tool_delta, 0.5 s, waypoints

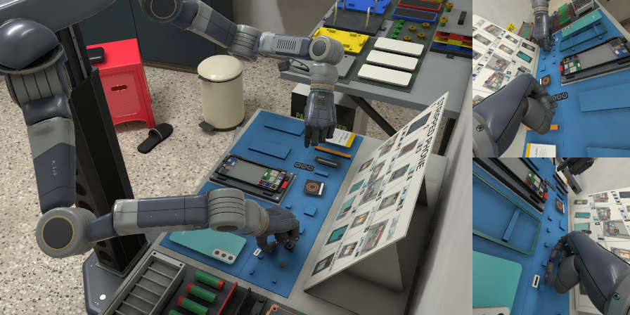R 55 837 621, 17 98 -12, 68 -3 73, 1, tips 18 35 106, 19 57 108, 6 43 69, -10 40 61, -21 40 55. L 150 785 904, -9 99 -4, 12 5 99, 0, tips 21 -44 80, 18 -48 125, 6 -43 74, -10 -40 66, -22 -39 60. Base. Camera 834, -3 67 74, 100 5 0

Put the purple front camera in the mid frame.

R497505472500500499499t501504498i500496499m500500496r500501496l500501497 L501500500500500499500t500500499i499500500m500500500r500500500l500500500 B499500500
